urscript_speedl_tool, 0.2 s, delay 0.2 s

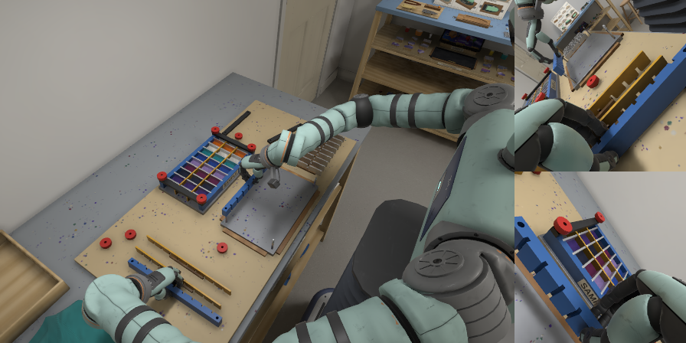R 17 693 607, 4 99 9, -88 -1 47, 9, tips 13 29 104, 17 51 106, 3 51 105. L -166 752 303, 4 100 7, -53 8 -84, 10, tips 15 -34 103, 21 -56 106, 6 -56 106. Base. Camera 784, 4 73 68, 100 -5 0

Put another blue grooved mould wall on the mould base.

speedl(in_tool([0.001, -0.001, 0.019, 0.00, 0.00, 0.00]), a=5) # right
rq_move(255) # right
set_thumb([0.000, 0.000, 0.000]) # right
set_index([0.000, 0.000, 0.000]) # right
set_middle([0.000, 0.000, 0.000]) # right
speedl(in_tool([0.000, 0.000, 0.000, 0.00, 0.00, 0.00]), a=5) # left
rq_move(255) # left
set_thumb([0.000, 0.000, 0.000]) # left
set_index([0.000, 0.000, 0.000]) # left
set_middle([0.000, 0.000, 0.000]) # left
set_base([0.000, 0.000, 0.00])
